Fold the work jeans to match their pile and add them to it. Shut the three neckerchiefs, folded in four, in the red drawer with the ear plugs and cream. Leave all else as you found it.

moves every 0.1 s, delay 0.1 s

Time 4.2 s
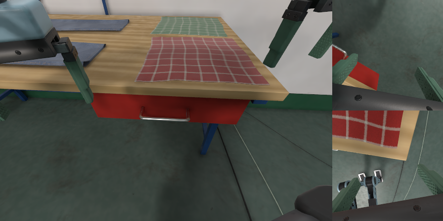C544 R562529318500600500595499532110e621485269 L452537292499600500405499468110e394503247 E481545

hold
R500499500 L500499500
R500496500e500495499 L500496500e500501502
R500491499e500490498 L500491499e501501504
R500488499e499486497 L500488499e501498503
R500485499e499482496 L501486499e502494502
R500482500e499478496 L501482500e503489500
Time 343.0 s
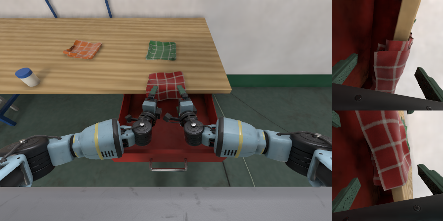C554 R516623361483524595496403524110e593588282 L487622361516524596505403524110e410592279 E500555

R500500519 L499500519e506494509
R500499519e494494508 L500500519e506495507
R500500517e494494508 L500500518e507496506
R500500516 L500500516e506496505
R500500512 L500500512
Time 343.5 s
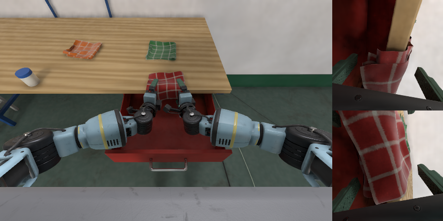C554 R516623371483524595496403524110e589585286 L487622371516524596505403524110e413589283 E500555

R500499508 L500499508
R499500504 L500500504
hold
R500500500
hold
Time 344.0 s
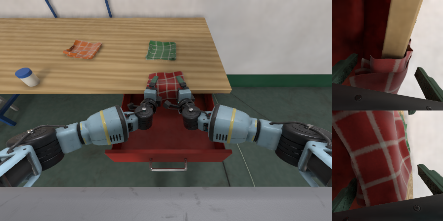C554 R516623374483524595496403524110e588585287 L487622374517524596505403524110e415589284 E500555

hold
R500497499 L500496499
R500493499 L500493499
R500490499 L500491499
R500491498 L500492498
R500493495 L500492496500500499500
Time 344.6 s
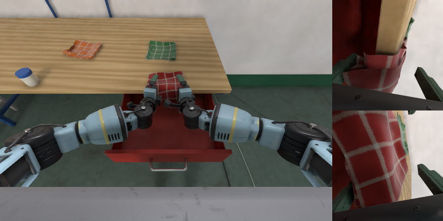C554 R516620374483524595496403524110e590584287 L487619374517524596505403524110e413588284 E500555

R501495494 L500494494
R501495493 L500495492
R500495492 L500495492
R499495492 L500495493
R500495493 L500495493
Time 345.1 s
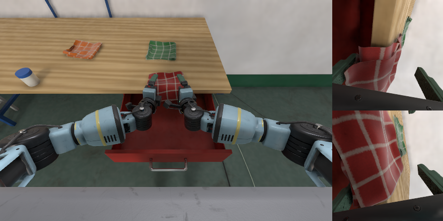C554 R516617370483524595496403524110e592584286 L487616370517524596504403524110e411588283 E500555

R501494494 L500494493
R500494494 L500494494
R500496497
L500499499
hold
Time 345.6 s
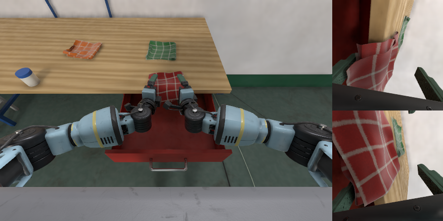C554 R516615367483524595496403524110e594583286 L487614367517524596504403524110e409588283 E500555

hold
R499501498500500500460 L500502498500500500460
R499503495500500500460 L500504496500500500460
R500504494500500500460 L500505495500500500460
R501504495500500500468 L500504495500500500464e499500500
R500503497 L500502497
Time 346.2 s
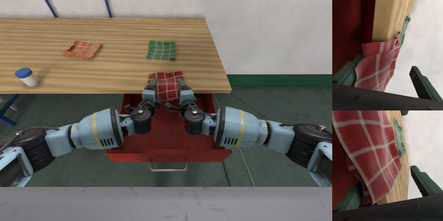C554 R516616366483524595496403524070e594584285 L487615366517524596504403524074e409588282 E500555

hold
hold
hold
R500503498500500500460 L500503498500500500460
R500507497500500500460 L500506496500500500460
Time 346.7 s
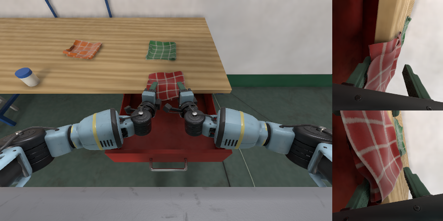C554 R516617365483524595496403524045e594585284 L487616365517524596504403524046e409588282 E500555

R500508496500500500460e500501499 L500508496500500500460
R500506496500500500469 L500507497500500500469
R500503498 L500504498
R500502499
L499505500
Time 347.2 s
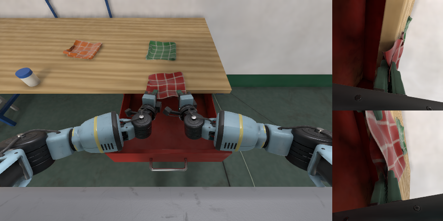C554 R516619363483524596496403523003e594585284 L487617364517523596504403523004e409590282 E500555

hold
hold
hold
R500500502
hold
hold
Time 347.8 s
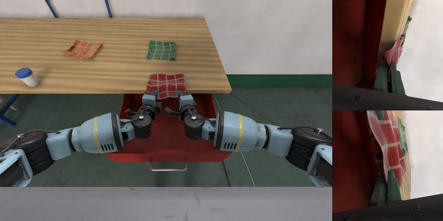C554 R516619364483524595496403524003e594585284 L487617363517523596504403522004e409590281 E500555

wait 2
R501502493496500500500 L499506492494500501500
R501503485491500500500 L499507484489500500500
R501505478486500500500 L499507478485499500500
R501509474484500500500 L499507474484499500500
R500516474483501501500 L499514474483499499500e494496500
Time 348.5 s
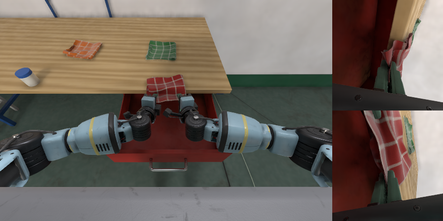C554 R516621356483539591496408539003e597584283 L487620356516538591504408538003e406589280 E500555

R500523476482501501500 L500522476482499499500
R500528478482501501500e501499500 L500527478482499499500
R501531478482501501500e499500500 L500531478482499499500
R500531480482501501500e498502499 L500532480482499499500
R500531481482501501500e498503499 L500531481482498499500
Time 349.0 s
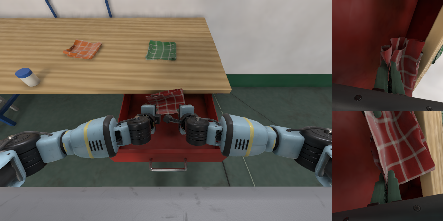C554 R516635343484566574499425567003e598585283 L487634343516565574501425566003e406590279 E500555

R500529483483501502500e498503500 L500528482482498498500
R500526483483501502500 L500525482483499498500
R500521483484501501500 L500521483484499499500
R500516485486501500500 L500516486486499499500
R500512489489501500500 L500512489489499499500
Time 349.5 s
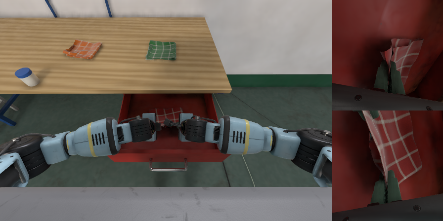C554 R516649334483585551503449586003e596586283 L487647333516585551497449586003e407591279 E500555

R499507493492500501500 L500507493492500500500
R500503496 L499503496496500500500
R501503498498500500500
hold
R500502500
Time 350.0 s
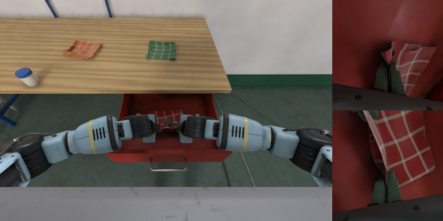C554 R516651331482589542503457590003e596585283 L487649331517589543496457590003e407591279 E500555

R500502499498500499521 L500502499499500500521
R501499495495500499500 L500499496495500500500
R501496491491499500500 L499496492490501501500
R500494491489499500500 L500494491489501500500
R500497491489499500500 L500496490489501500500
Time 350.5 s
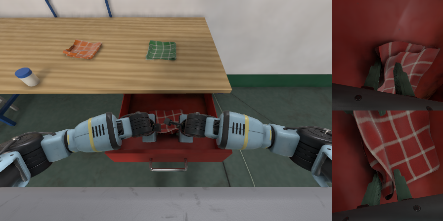C554 R516650328483593534503466594024e596583284 L487648328517593534497466594024e407589281 E500555

R500498491489499500500 L500498490489501500500e502493506
R500498490489499499500 L501498490489501500500
R500497490489498500500 L501497490489501500500
R500496490488498500500 L500495490489501500500
R501493492489499500500 L500493491489501500500
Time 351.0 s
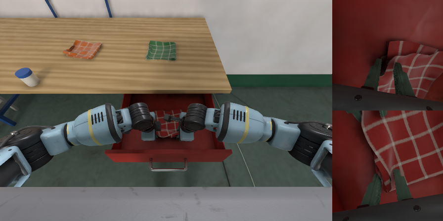C554 R517649323482598513501487599024e595581286 L487647323518597514498486599024e408587283 E500555

R500490493490499500500 L500490494490501500500
R500487497494500499500 L500486497493501500500
R500484499497500499500 L500484499
R500483499 L500483500
R501483500e503490504 L499482501
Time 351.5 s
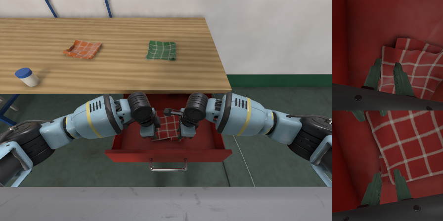C554 R516642321483599501500499600024e595578288 L487640320518598501500499600024e409584285 E500555

R501482500e503489505 L499482500499500500500
R500483500499500500500 L500484500
R500490500 L500491500
hold
L500500500
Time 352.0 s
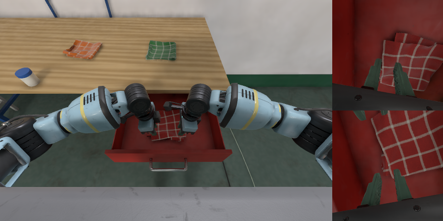C554 R517634321483599500500500600024e596574290 L487633321518598501500500600024e408581287 E500555

hold
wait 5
R501490500501500500476 L498490500501500500476
R502478501503500500500 L497478502502500500500
R504466506504500500500 L495467506504499501500
R504460510505500500500 L495461510505499501500
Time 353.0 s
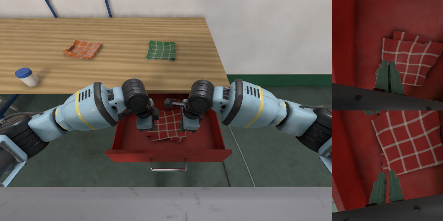C554 R517625322483598503500497600000e598571291 L486624322517598504499496600000e407578288 E500555

R503459517508500500500 L496460517507500500500
R502464524510500500500 L497464524509500500500e497479509
R500469533510500500500 L499469533511500500500
R499476539510500499500 L500476539510500500500
R498480543510500499500e490485509 L501481543510501500500
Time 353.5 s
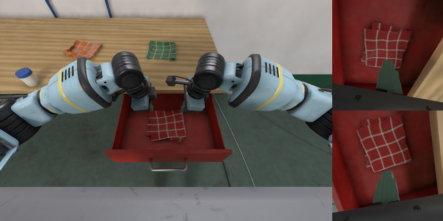C554 R518607337483596520500479598000e597562295 L484606337517596521499479598000e407568293 E500555

R499483545509500500500e490486508 L500484545510501501500
R498487546509500500500e488490508 L501487545509500501500
R498491546510500500500 L501491546509500500500
R498496546510500500500 L500496547510500500500
R497498548510500500500 L500499548511500500500
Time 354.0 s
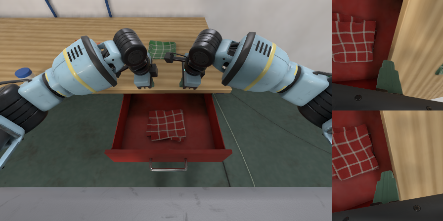C554 R517600362483592536499463593000e589557299 L484599362516592537500463593000e414562298 E500555

R496502548510499500500 L501502547510500500500
R496504547510499500500 L501504547510500501500
R496507546510500499500 L501507546510500501500e522495506
R494510545509500499500 L501509545509500500500
R494510538508500500500 L500510539508500500500
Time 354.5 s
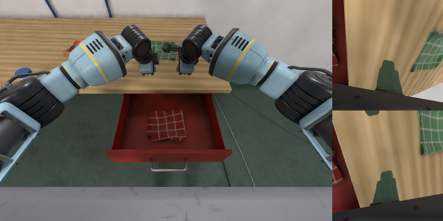C554 R515603387484584551498448585000e575557302 L484602387515584552501448585000e426560301 E500555

R496510531506500500500 L501510530506500500500
R497508522505500500500 L501507521505500500500
R497506515 L501505515504500500500
R499504507502500500500 L500504508
R499502502
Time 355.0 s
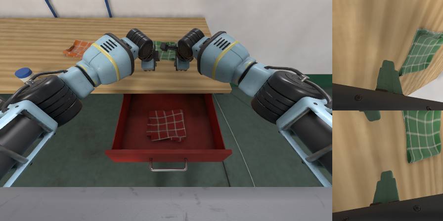C554 R514606398484580557497442581000e565558303 L485605398515580558501441581000e435560302 E500555

hold
hold
B501500500
B508501500
B521504500
B536506499
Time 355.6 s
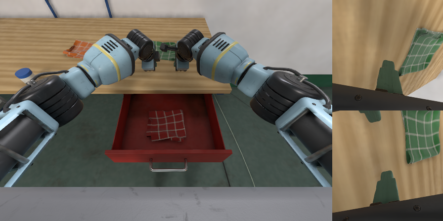C554 R513606399484580558497441581000e564558306 L484605398515580558501441581000e434561305 E500555

B547508499
B555510499
B556510499
B554509498
B547508499
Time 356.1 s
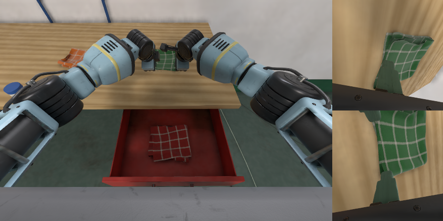C554 R514607398484580558497441581000e565558306 L485606398515580558501441581000e434560304 E500555

B536506499
B522504500
B508502500
hold
hold
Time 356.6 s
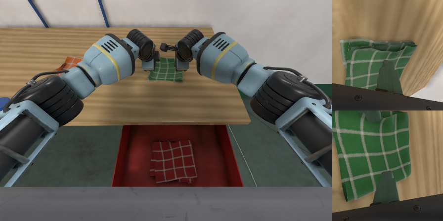C554 R514607398484580557497442581000e565558302 L485606398515580558501441581000e435560301 E500555

hold
hold
hold
hold
R500500500 L500500500
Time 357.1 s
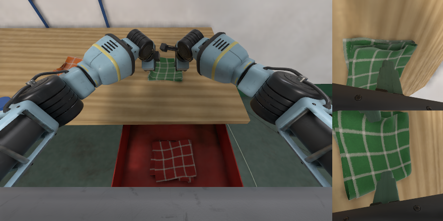C554 R514607398484580558497441581000e565558303 L485606398515580558501441581000e435560302 E500555

R501504501 L501505501
R501509502 L502510502
R501514504 L504514503
R501516505 L504516504
R501514504 L503514504
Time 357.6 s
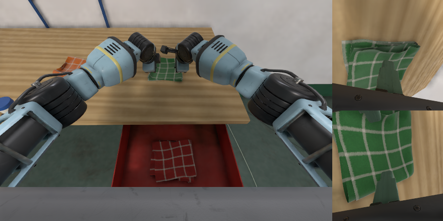C554 R514611400484580557497441581000e562560302 L486610399515580558501441581000e439562301 E500555

R501510503 L502510503
R501507502 L502507502
R500506501 L502506501
R501504501 L501505501
R501503501 L501504501
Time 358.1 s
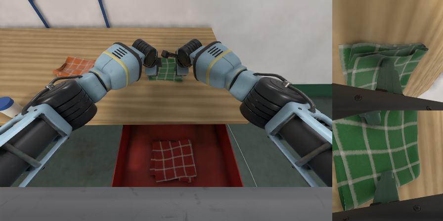C554 R515616401484580558497441581000e559562302 L487615401515580558501441581000e443563301 E500555

hold
hold
L500505500
hold
R500503500 L500504499
R501502497 L500503496
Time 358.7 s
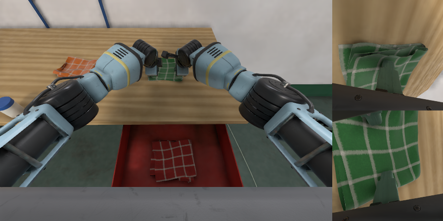C554 R515616401484580558497441581000e559562302 L487615401515580559501441580000e443563301 E500555

R501501492 L501502492
R502501489 L501502489
R502501488 L501502487
R502501488 L501502488
R502501488 L501502488
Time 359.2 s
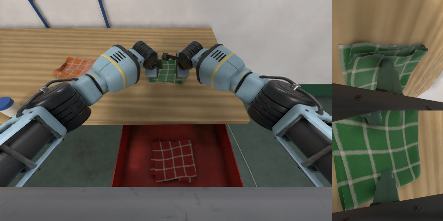C554 R515616396484580558497441581000e568564301 L487615396515580558501441581000e436566300 E500555

R503501488 L501502487
R502501489 L501502488
R501501493 L501502492
hold
hold
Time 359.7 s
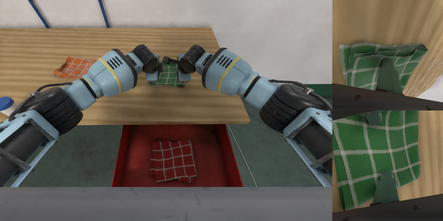C554 R516616391484580558497441581000e573565300 L488615391515580558501441581000e431567299 E500555

hold
B496499500
B485498500
B471496500
B458494500
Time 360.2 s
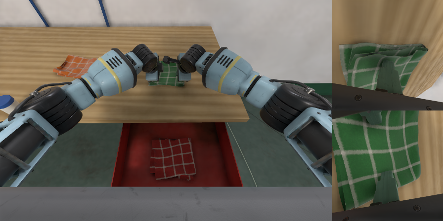C554 R516616391484580558497441581000e574565299 L488614391516580558501441581000e432567298 E500555

B448492500
B443491500
B445492500
B450493500
B458494500
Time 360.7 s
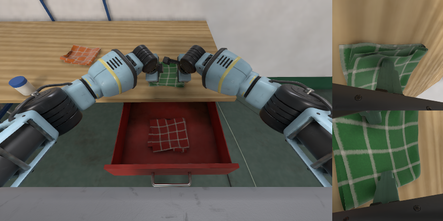C554 R516616391484580558497441581000e573565301 L488615391515580558501441581000e431567300 E500555

B471495500
B486497500
hold
hold
hold
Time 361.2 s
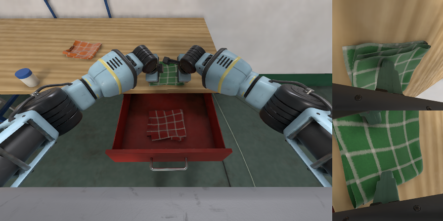C554 R516616391484580558497441581000e573565300 L488615391515580558501441581000e431567299 E500555

hold
hold
hold
R500500495 L500501495
R500500489 L500501489
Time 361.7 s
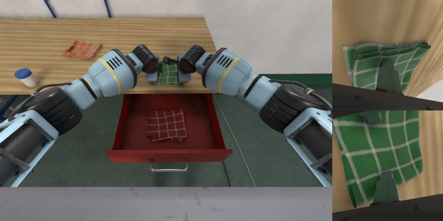C554 R516616390484580558497441581000e574565300 L488615390515580558501441581000e431568299 E500555

R501501486 L500501486
R501501486 L500501485
R500501485 L500501485
R500501485 L500502485
R500501485 L500502485
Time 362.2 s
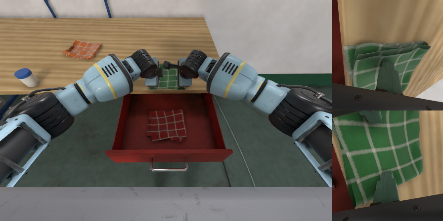C554 R516616382484580558497441581000e581567298 L488615382515580558501441581000e424570297 E500555

R501501485 L500502485
R501501485 L500502485
R500501486 L500502485
R500501489 L500502488
R500501493 L500502492
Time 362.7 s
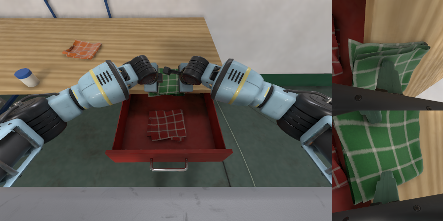C554 R516616375484580558497441581000e586569296 L488615374515580558501441581000e419572296 E500555

R500501496
L500502499
hold
hold
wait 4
R500490496503500500500 L500491496502500500500
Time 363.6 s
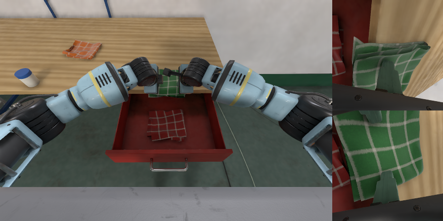C554 R516616373484580558497441581000e586569296 L488615373515580558501441581000e419573295 E500555

R501481491506500500500 L499481491505499500500
R501481486510500500500 L499482487510500501500
R500490482513500499500e516504492 L500491482513501502500
R499496478514500499500e515507491 L500497478514501501500
R498496475513499499500 L499498475513500501500
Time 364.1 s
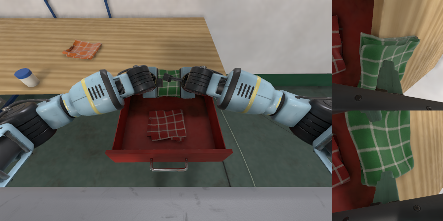C554 R516609365485568572496427568000e594570293 L488608365515568572502427568000e411575292 E500555

R499498474511499499500 L499499474511500501500e488509491
R500499475510500499500 L500499475510500501500
R499500485506500500500 L500500485
hold
R500501500 L500500501500500500500
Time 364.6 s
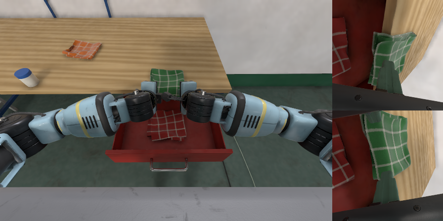C554 R516608355484557581495418557000e598574289 L488607355514557581504418558000e407579288 E500555

hold
hold
R500502495503500500540 L500503494504501500540
R499505490507500500540 L499506489507501500540
R499509487511500500540 L499510487510500500540
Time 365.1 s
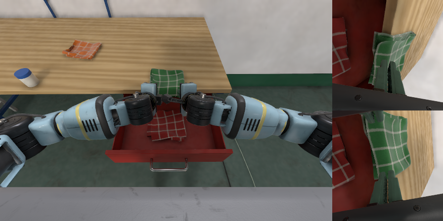C554 R516610353484553583495415553019e598577287 L488609352514553583504415553018e406581286 E500555

R499511487513499500540 L499512487513500500540
R499516490514499501540 L500516490514501500540
R499517495514500501540 L500517495514501500540
R499517498511500501540 L500518497512501499540
R499516498509499501533 L500517498510501499535
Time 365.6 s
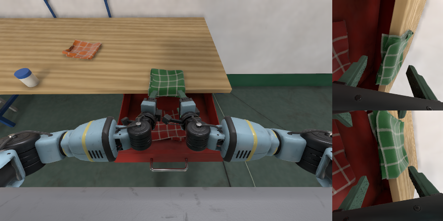C554 R515618348483532593495405531091e598587280 L488617348516531594504405531090e405590279 E500555

R500512499507499501500e498507494 L500512499507500500500
R501509499505500500500 L501508499504500500500
R500505500
L500502500
hold
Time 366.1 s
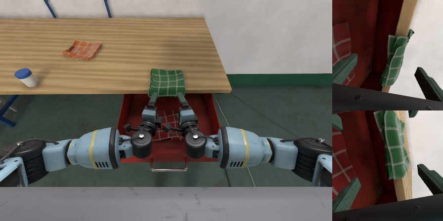C554 R515622348482524595495403524110e597590279 L488621348516525596504403524110e406593277 E500555

hold
hold
hold
L499500500
R501500501 L499500501
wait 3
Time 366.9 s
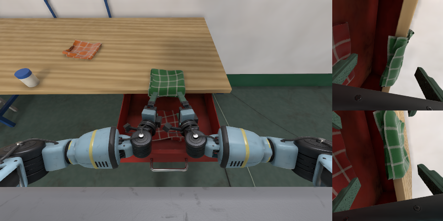C554 R515622348482524595495403524110e597590279 L488621348516525596504403524110e406593277 E500555

R500499503 L500499503
R500498507 L500499507
R501498511 L500499511
R501498513 L500498513e502495506
R500498513 L500497513e502494507
R501498513 L499498513e503496505
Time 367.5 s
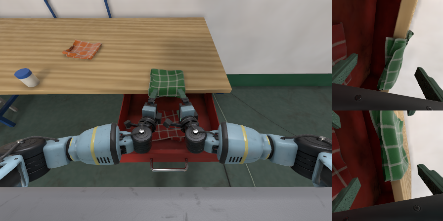C554 R516621353482524595495403524110e596588280 L488620353516525596504403524110e407591279 E500555

R501498513 L500498513e503497505
R500498513 L500498514e504496505
R500499513 L500499513e504496504
R500499514 L500499513e504496504
R500500514 L500499513e504497505
